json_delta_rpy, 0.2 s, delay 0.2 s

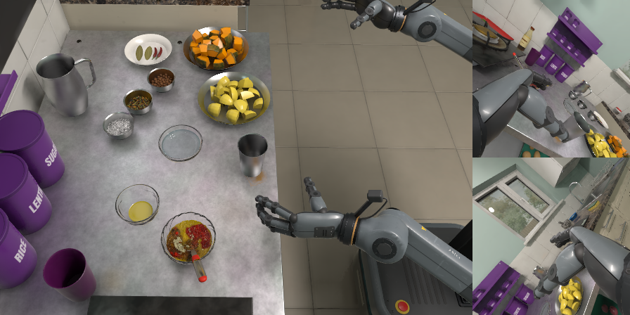R 459 -360 277, 90 44 6, 44 -90 9, 96, tips 17 -13 122, 29 106 124, 6 107 125, -18 107 121. L 611 88 138, 47 -85 -23, -88 -48 0, 96, tips 17 13 122, 29 -106 123, 6 -107 125, -18 -107 121. Camera 717 555 910, 0 -59 -81, -100 -1 1

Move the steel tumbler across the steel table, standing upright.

{"left": {"position": {"x": 12.0, "y": -26.7, "z": -20.7}, "rotation": {"roll": 3.2, "pitch": 1.2, "yaw": -4.8}}}
